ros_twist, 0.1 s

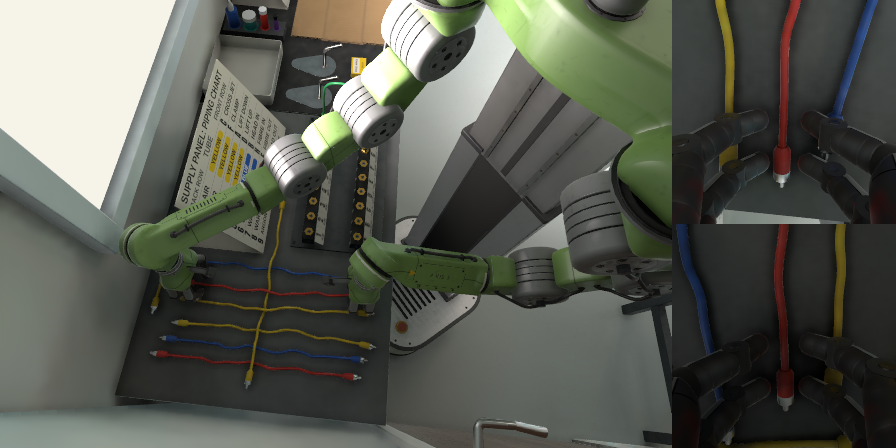R 632 -216 818, -4 4 -100, 66 75 0, 21, tips 19 -18 147, 18 19 146, -18 19 147, -18 -19 146. L 321 20 817, 4 -3 -100, -54 -84 0, 22, tips 18 19 146, 18 -19 146, -18 -19 147, -18 19 147. Base. Camera 511 161 1776, -24 -31 -92, -84 55 3

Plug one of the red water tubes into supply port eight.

right_twist: {linear: {x: -0.004, y: 0.003, z: -0.017}, angular: {x: 0.01, y: 0.04, z: 0.00}}
right_gripper: {position: 0.021}
right_thumb: {thumb_x: 0.000, thumb_y: 0.000, thumb_z: 0.000}
right_index: {index_x: 0.000, index_y: 0.000, index_z: 0.000}
right_middle: {middle_x: 0.000, middle_y: 0.000, middle_z: 0.000}
right_ring: {ring_x: 0.000, ring_y: 0.000, ring_z: 0.000}
left_twist: {linear: {x: 0.000, y: 0.008, z: -0.025}, angular: {x: 0.00, y: 0.00, z: 0.00}}
left_gripper: {position: 0.022}
left_thumb: {thumb_x: 0.000, thumb_y: 0.000, thumb_z: 0.000}
left_index: {index_x: 0.000, index_y: 0.000, index_z: 0.000}
left_middle: {middle_x: 0.000, middle_y: 0.000, middle_z: 0.000}
left_ring: {ring_x: 0.000, ring_y: 0.000, ring_z: 0.000}
cmd_vel: {linear: {x: 0.000, y: 0.000}, angular: {z: 0.00}}
